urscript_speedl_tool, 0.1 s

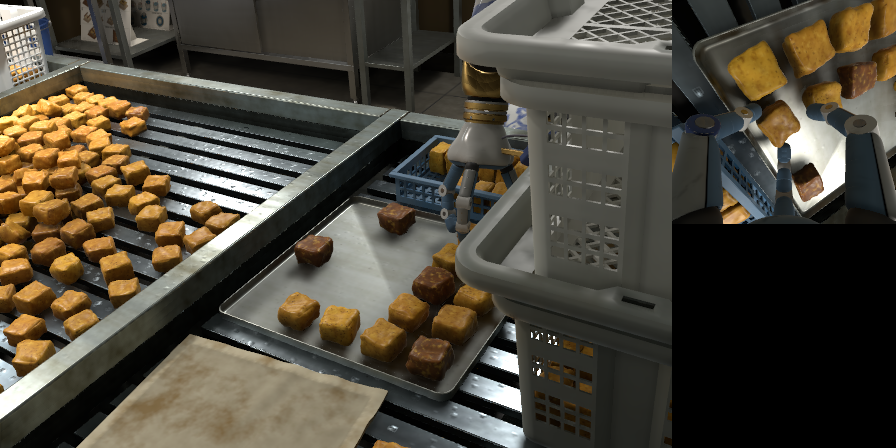R 140 555 887, -16 93 -33, -98 -19 -5, 58, tips 0 -37 146, 32 19 146, -32 19 146. Base. Camera 590, -5 51 86, 100 10 0

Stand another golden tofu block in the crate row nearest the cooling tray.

speedl(in_tool([0.004, -0.002, 0.001, 0.00, 0.00, 0.00]), a=5)
rq_move(151)
set_thumb([0.000, 0.000, 0.000])
set_index([0.000, 0.000, 0.000])
set_middle([0.000, 0.000, 0.000])
set_base([0.000, 0.000, 0.00])
